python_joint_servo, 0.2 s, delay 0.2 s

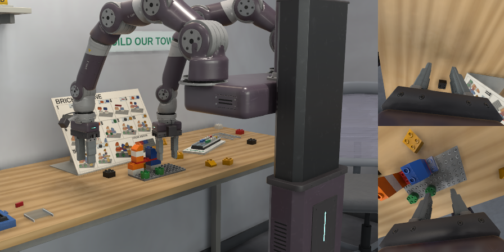R joints -31 51 38 72 -1 18 -134, 410 19 850, 1 0 -100, -24 -97 0, 46. L joints 13 54 34 63 -1 29 -99, 503 290 874, 0 0 -100, 100 6 0, 47. Torso joints 830. Base. Camera -775 1046 1261, 71 -68 -19, -69 -72 -1
right.servo_j([-0.537, 0.895, 0.662, 1.258, -0.013, 0.315, -2.347])
right.gripper.move(0.046)
left.servo_j([0.219, 0.942, 0.588, 1.100, -0.010, 0.505, -1.722])
left.gripper.move(0.047)
torso.move(0.830)
base.move(0.000, 0.000, 0.000)

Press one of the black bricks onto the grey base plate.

right.servo_j([-0.318, 0.749, 0.802, 1.455, -0.048, 0.131, -2.080])
left.servo_j([0.039, 1.056, 0.545, 1.007, -0.003, 0.526, -1.549])
